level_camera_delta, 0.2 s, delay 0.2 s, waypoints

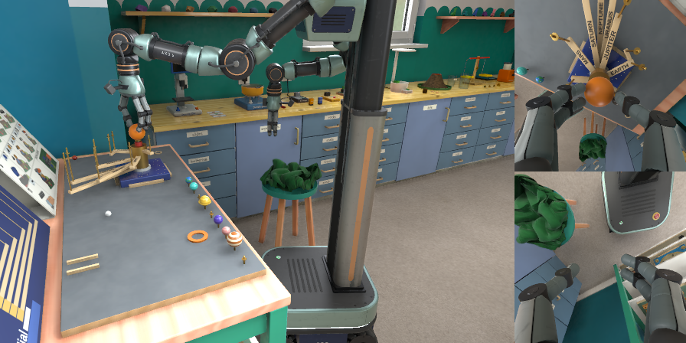R 70 431 1473, 0 100 3, -10 3 -99, 60, tips 0 -39 146, 12 38 146, -12 38 146. L -364 295 1051, 0 100 0, -81 0 58, 41, tips 0 30 145, 12 -29 146, -12 -29 146. Base. Camera 477, 0 39 92, 100 -1 0

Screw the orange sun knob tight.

R500500500501500500501t500500500i500501500m500501500 L500500500500471500495t500497500i500504500m500504500 B500501500
